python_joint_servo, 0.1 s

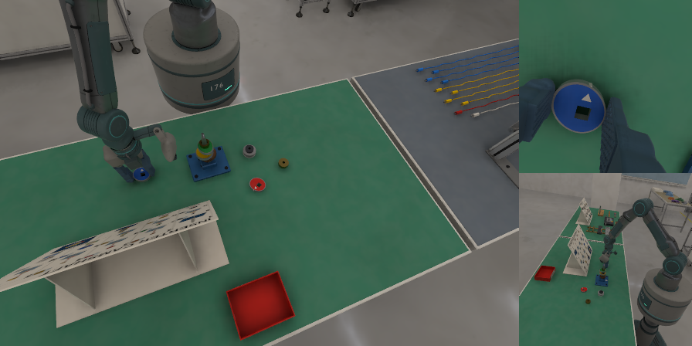R joints 53 43 109 8 32 -43, 350 -388 18, 2 10 -99, 30 95 10, 48. Torso joints 204. Base. Camera 828 -401 746, -33 34 -88, 62 78 7
arm.servo_j([0.920, 0.751, 1.907, 0.146, 0.550, -0.743])
arm.gripper.move(0.048)
torso.move(0.204)
base.move(0.000, 0.000, 0.000)

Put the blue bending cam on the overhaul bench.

arm.servo_j([0.920, 0.759, 1.906, 0.146, 0.543, -0.743])
arm.gripper.move(0.038)
